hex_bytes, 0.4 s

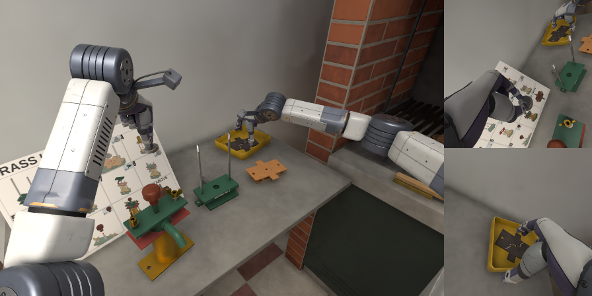R 78 489 839, -13 98 13, -39 -17 91, 92, tips 15 -7 124, 24 100 126, 6 101 126, -10 40 66, -22 39 59. L -182 293 487, 0 100 0, 10 0 -99, 2, tips 18 -35 124, 17 -58 126, 6 -45 62, -10 -43 55, -22 -42 51. Base. Camera 592, -1 55 84, 100 3 0

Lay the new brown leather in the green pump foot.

86739079B95B8147B409E800800800800800800800800800800800800800800800800800800800800800FF9800800800800800800800800800800800800800800800800800800
